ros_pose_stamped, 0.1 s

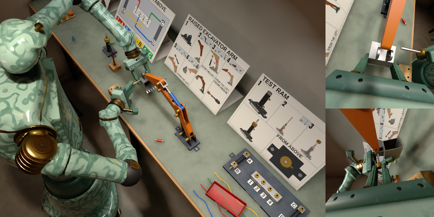R 408 134 165, 64 76 -13, 10 -25 -96, 13. L 479 191 117, 22 -55 -81, -93 -36 0, 56. Base. Camera 304 -711 1267, 15 52 -84, 96 -29 0
right_pose: {position: {x: 0.4076, y: 0.1342, z: 0.1655}, orientation: {x: -0.732, y: 0.169, z: -0.298, w: 0.589}}
right_gripper: {position: 0.0126}
left_pose: {position: {x: 0.4789, y: 0.1909, z: 0.1173}, orientation: {x: 0.784, y: -0.537, z: 0.257, w: 0.175}}
left_gripper: {position: 0.0557}
base: {forward: 0.0000, left: 0.0000, turn_left: 0.000}

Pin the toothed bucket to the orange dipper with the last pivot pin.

right_pose: {position: {x: 0.4074, y: 0.1342, z: 0.1658}, orientation: {x: -0.731, y: 0.169, z: -0.298, w: 0.590}}
right_gripper: {position: 0.0000}
left_pose: {position: {x: 0.4798, y: 0.1888, z: 0.1188}, orientation: {x: 0.784, y: -0.537, z: 0.258, w: 0.175}}
left_gripper: {position: 0.0456}
